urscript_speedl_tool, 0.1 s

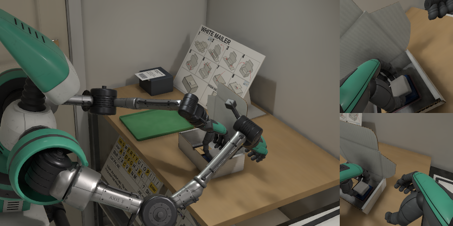R 236 875 1346, -35 86 37, 82 10 56, 60, tips 15 9 124, 21 85 125, 4 85 125, -13 85 122, -28 87 109. L 175 961 1487, 0 100 1, -89 1 -45, 41, tips 14 -18 124, 21 -73 125, 4 -74 126, -13 -68 122, -28 -70 109. Base. Camera 1834, 1 48 88, 100 -2 0

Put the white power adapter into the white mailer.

speedl(in_tool([0.000, 0.000, 0.000, 0.00, 0.00, 0.00]), a=5) # right
rq_move(94) # right
set_thumb([0.000, 0.000, 0.000]) # right
set_index([0.000, 0.000, 0.000]) # right
set_middle([0.000, 0.000, 0.000]) # right
set_ring([0.000, 0.000, 0.000]) # right
set_little([0.000, 0.000, 0.000]) # right
speedl(in_tool([0.000, 0.000, 0.000, 0.00, 0.00, 0.00]), a=5) # left
rq_move(147) # left
set_thumb([0.001, 0.032, 0.001]) # left
set_index([0.000, -0.021, 0.001]) # left
set_middle([0.000, -0.020, 0.000]) # left
set_ring([0.000, 0.000, 0.000]) # left
set_little([0.000, -0.012, 0.000]) # left
set_base([0.000, 0.000, 0.00])
